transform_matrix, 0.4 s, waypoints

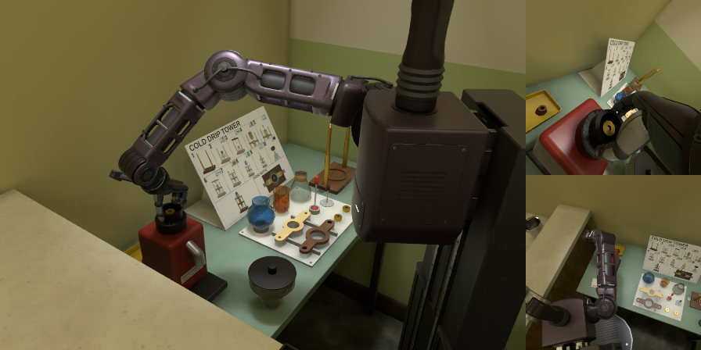R 528 -212 251, 1 0 -100, -38 -93 0, 52, tips 13 6 105, 20 72 105, 5 71 105, -8 36 47, -18 35 43. Base. Camera 245 653 860, 6 -86 -50, -100 -6 0
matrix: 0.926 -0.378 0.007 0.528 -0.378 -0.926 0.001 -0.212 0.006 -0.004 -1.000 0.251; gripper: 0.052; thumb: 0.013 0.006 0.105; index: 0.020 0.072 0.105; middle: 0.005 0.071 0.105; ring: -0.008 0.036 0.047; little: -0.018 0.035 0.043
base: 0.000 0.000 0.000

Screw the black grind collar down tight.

matrix: 0.984 -0.177 0.000 0.531 -0.177 -0.984 0.003 -0.212 -0.001 -0.003 -1.000 0.251; gripper: 0.065; thumb: 0.012 0.000 0.105; index: 0.020 0.078 0.105; middle: 0.005 0.078 0.106; ring: -0.008 0.035 0.049; little: -0.018 0.034 0.045
